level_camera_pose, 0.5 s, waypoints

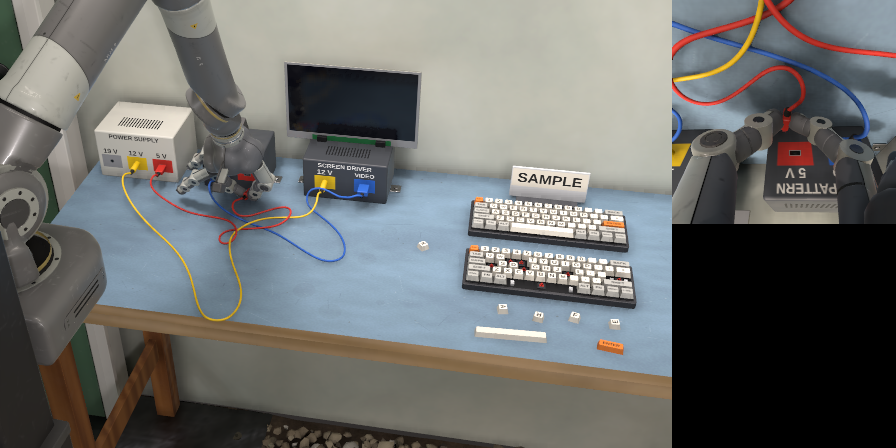R -180 971 1464, 11 93 36, -96 0 29, 3, tips 0 -12 176, 30 126 155, 0 14 176, -30 126 155. Camera 1822, 0 58 81, 100 0 0
R455743616511593536404500529003t500500500i500500500m500500500r500500500

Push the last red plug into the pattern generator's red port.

R456732605514593535407500537000t500516493m500480491r500500499
